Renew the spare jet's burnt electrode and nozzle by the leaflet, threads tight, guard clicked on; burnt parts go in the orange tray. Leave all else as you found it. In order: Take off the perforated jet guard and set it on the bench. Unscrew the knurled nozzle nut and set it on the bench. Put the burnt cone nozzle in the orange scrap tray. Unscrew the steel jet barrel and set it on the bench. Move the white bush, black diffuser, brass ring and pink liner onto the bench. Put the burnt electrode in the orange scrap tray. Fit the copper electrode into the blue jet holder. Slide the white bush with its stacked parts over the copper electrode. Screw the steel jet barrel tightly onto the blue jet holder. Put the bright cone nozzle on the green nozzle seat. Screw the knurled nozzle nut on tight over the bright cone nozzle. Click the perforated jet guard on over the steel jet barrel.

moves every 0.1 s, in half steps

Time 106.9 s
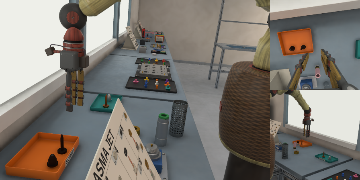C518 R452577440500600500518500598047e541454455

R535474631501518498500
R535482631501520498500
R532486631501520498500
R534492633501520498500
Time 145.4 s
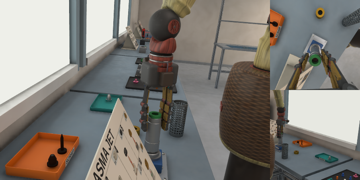C518 R518578407501600501585499552050e574425439

R503496502499378502500
R504496501499378502500
R504496501500378500500
R502496501500378500500
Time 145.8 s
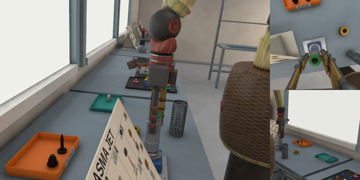C518 R518577407501600501513499599050e574425439

R502496501500410500500
R502496501500458500500
hold
hold
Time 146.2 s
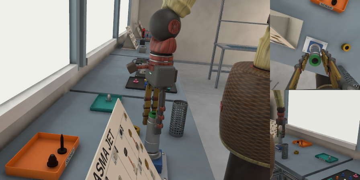C518 R518577407501600501472499596050e574425439

R503496502500500500460
R503496502500500500460
R503496502500500500460
hold
R502496501499500502460
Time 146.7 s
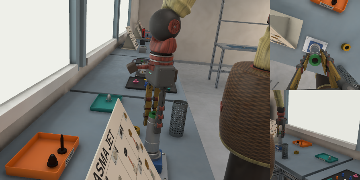C518 R518577407501600501472499596042e574425439

R502496501499500502460
R502496501500500500490
R502496501500500500490
R502496501500502500490
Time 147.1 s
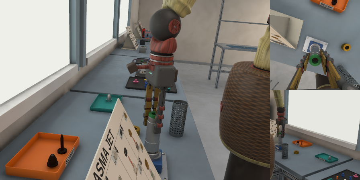C518 R518577407501600501472499596040e574425439

R502496501500532500500
R502496501500580500500
R502496501500610500500
R502496501500620500500
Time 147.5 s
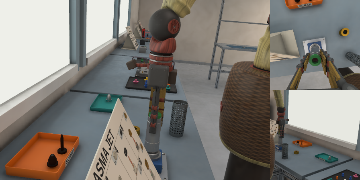C518 R518577407501600500530499595040e574425439

R503496502502622501500
R503496502502622501500
R503496502500622500500
R502496501500622500500
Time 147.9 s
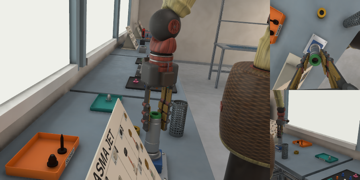C518 R518578407501600500593499536040e574425439

R502496501500622500500
R502496501500622500500
R502496501500622500500
R502496501500622500500
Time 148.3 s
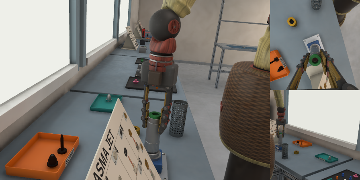C518 R518578407501600500586499449040e574425439

R502496501500622500500
R502496501500622500500
R502496501502622501500
R502496501502622501500
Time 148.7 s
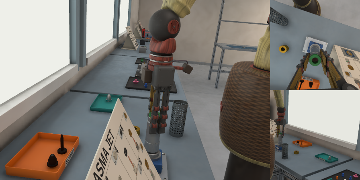C518 R518578407501600500514500401040e574425439

R502496501502622501500
R502496501502622501500
R502496501502622501500
R502496501502622501500
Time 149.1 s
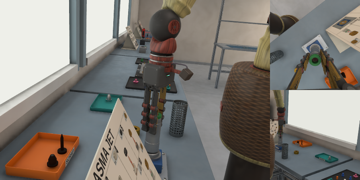C518 R518578407501600500431500427040e574425439

R502496501502622501500
R502496501502622501500
R502496501500622500500
R502496501500622500500
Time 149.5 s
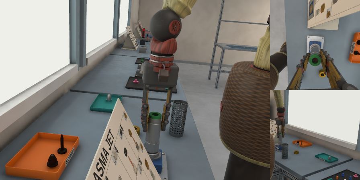C518 R518578407500600500400500508040e574425439

R502496501500622500500
R502496501500622500500
R502496501500592500500
R502496501500542500500
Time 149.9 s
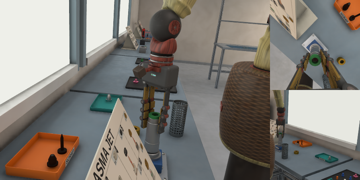C518 R518578407501600500432500573040e574425439

R502496501500510500500
hold
R502496501500500500510
R502496501500498500509
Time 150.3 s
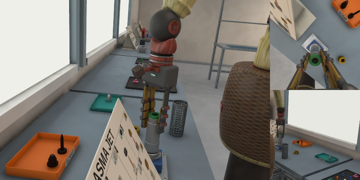C518 R518578407501600501433500574040e574425439

hold
hold
hold
hold
hold
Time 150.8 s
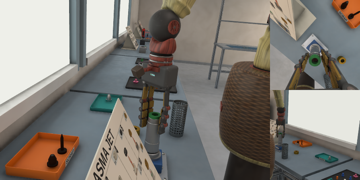C518 R518578407501600501433500574050e574425439

R503496502500470500500
R503496502500422500500
R503496502500388500500
R502496501500378500500
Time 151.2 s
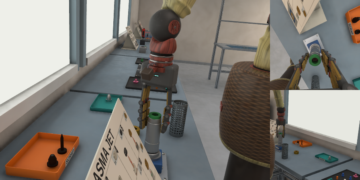C518 R518578407501600501406500534050e574425439

R502496501500378500500
R503496502500378500500
R503496502498378499500
R503496502498378499500
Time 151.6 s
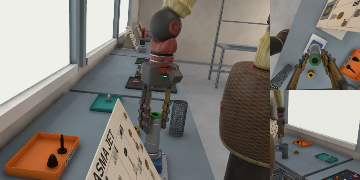C518 R518578407501600501415501448050e574425439

R502496501500378500500
R502496501500378500500
R503496500500378500500
R503498502500378500500
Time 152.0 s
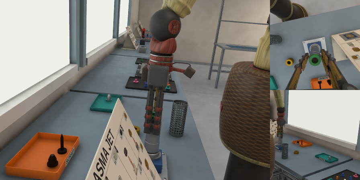C518 R518578407501600501487501401050e574425439

R503498502500378500500
R503496502498378499500
R502496501498378499500
R502496501500378500500
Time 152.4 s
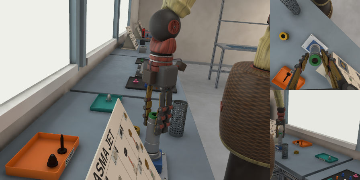C518 R518578407501600500570499428050e574425439

R502496501499378502500
R503496500499378502500
R503496502500378500500
R503496502500378500500
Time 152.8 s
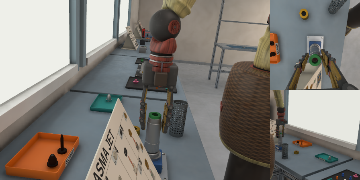C518 R518578407501600500600499510050e574425439

R502496501500378500500
R502496501500378500500
R503496502500378500500
R504496501500378500500
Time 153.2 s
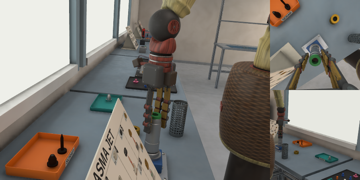C518 R518578407501600501555499584050e574425439

R504496501500378500500
R502496501498378499500
R502498501498410499500
R502498501499458502500
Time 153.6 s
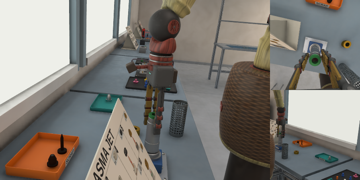C518 R518578407501600501476499597050e574425439

hold
R503494502500500500500
hold
R502496501500500500460
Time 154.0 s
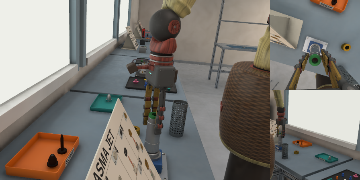C518 R518578407501600501472499596050e574425439

R502498501500500500460
R503498502500500500460
R503496502
hold
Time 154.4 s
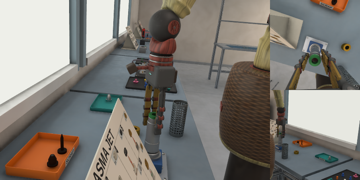C518 R518578407501600501472499596048e574425439

R503496500500500500460
R502496501500500500460
R503496502500500500490
R503496502499500502490
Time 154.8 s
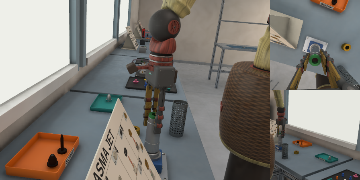C518 R518578407501600501472500596041e574425439

R503496502499532502490
R503496502500580500500
R503496502500612500500
R503496502500620500500
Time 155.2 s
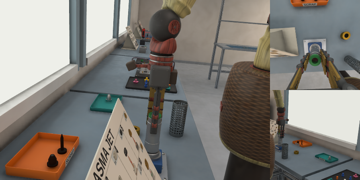C518 R518578407501600500520499598040e574425439

R503496502500622500500
R502496501500622500500
R502496501500622500500
R502496501500622500500
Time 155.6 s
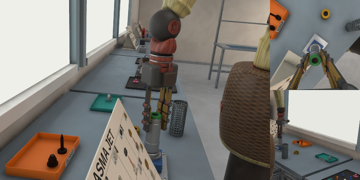C518 R518578407501600500589499546040e574425439

R502496501500622500500
R503496500500622500500
R503496500500622500500
R502496501500622500500
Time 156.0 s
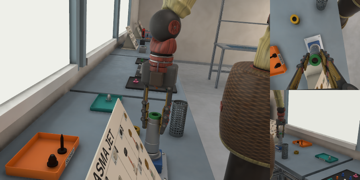C518 R518578407501600500591499459040e574425439

R502496501500622500500
R502496501500622500500
R502496501500622500500
R502496501500622503500
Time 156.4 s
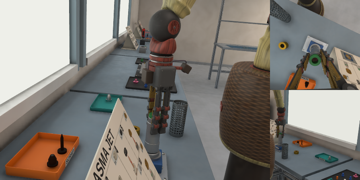C518 R518578407501600500525500403040e574425439

R502496501502622501500
R502496501502622501500
R502496501500622500500
R502496501502622501500
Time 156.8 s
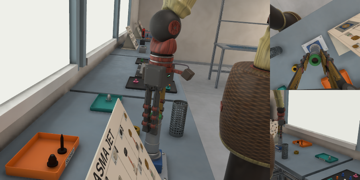C518 R518578407501600500440501420040e574425439

R502496501502622501500
R502496501500622500500
R502496501500622500500
R502496501500622500500
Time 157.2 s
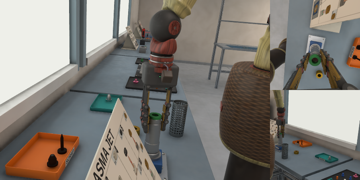C518 R518578407501600500400501497040e574425439

R502496501500622500500
R502496501500622500500
R502496501500592500500
R502496501500544500500
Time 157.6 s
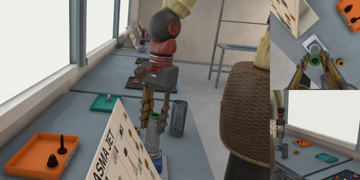C518 R518578407501600500429500571040e574425439

hold
hold
R503496502500500500513
hold
hold
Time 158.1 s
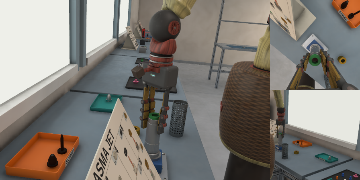C518 R518578407501600500433500574041e574425439

hold
R503496502
hold
R502496501500498500500
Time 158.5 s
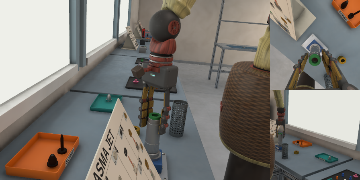C518 R518578407501600500433500574054e574425439

R502502501500468500500
R502512501500422500500
R504518501500388500500
R504520501500378500500
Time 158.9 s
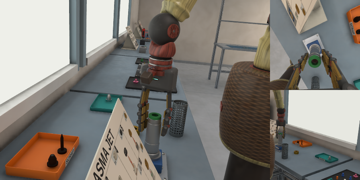C518 R518581407501600501406501534054e572427438

R502518501499378502500
R503518502499378502500
R503518502500378500500
R503518502500378500500
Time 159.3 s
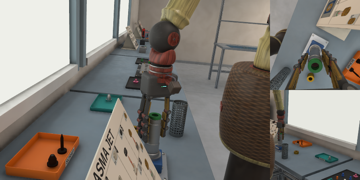C518 R518586407500600501415501448054e571430437

R502518501500378500500
R502518501500378500500
R502518501500378500500
R503518502498380499500
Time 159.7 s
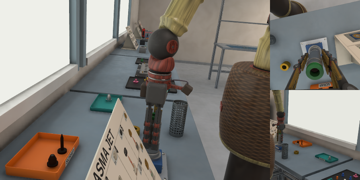C518 R518590407500600501488501401054e569433436

R502512501498410499500
R502504501499458502500
hold
R503496502500500500500
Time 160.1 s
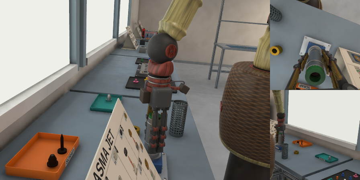C518 R518592407500600500528500404054e568434435

hold
R502496501500500500460
R503498502500500500460
R504496501500500500460
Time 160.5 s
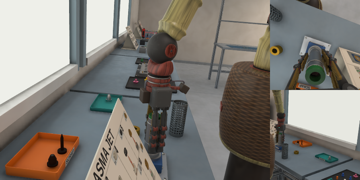C518 R518592407501600500528500404053e568435435

hold
R502496501500500500460
R502496501500500500460
R502496501500500500490
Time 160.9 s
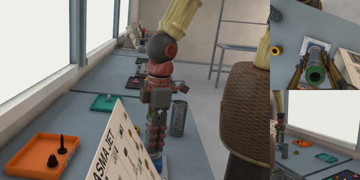C518 R518592407501600500528500404044e568435435

R502496501499500502490
R502496501499500502490
R502496501500526500500
R502496501500568500500
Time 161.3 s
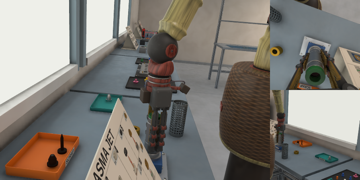C518 R518592407501600500522500402044e568435435

R502496501500596500500
R502496501502604501500
R502496501502604501500
R502496501502604501500
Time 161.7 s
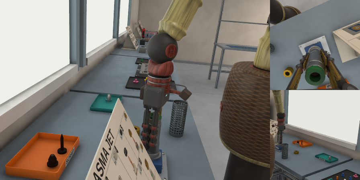C518 R518592407501600500451501413044e568435435

R502496501500590500500
R502496501500570500500
R502496501500556500500
R502496501502552501500
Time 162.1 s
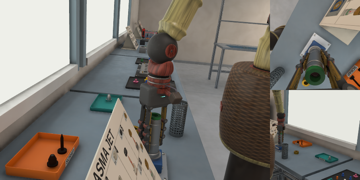C518 R518592407501600500413501451044e568435435

R502496501502552501500
R503496500500552500500
R502496501500540500500
R502496501499520502500
